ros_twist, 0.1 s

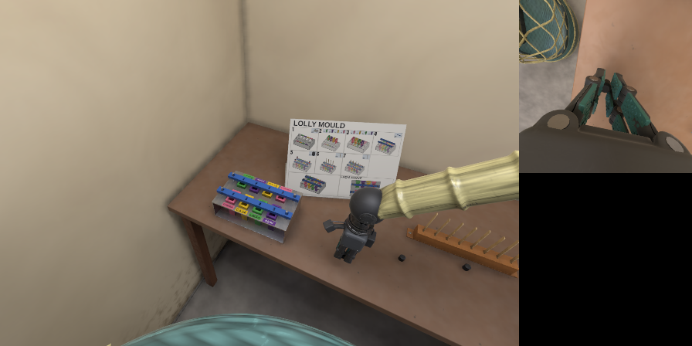R 554 -75 84, 0 1 -100, 100 -9 0, 13. Base. Camera 126 30 779, 66 26 -71, 37 -93 0

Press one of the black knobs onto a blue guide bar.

twist: {linear: {x: 0.056, y: 0.196, z: 0.117}, angular: {x: -0.03, y: 0.01, z: 0.00}}
gripper: {position: 0.008}
cmd_vel: {linear: {x: 0.000, y: 0.000}, angular: {z: 0.00}}
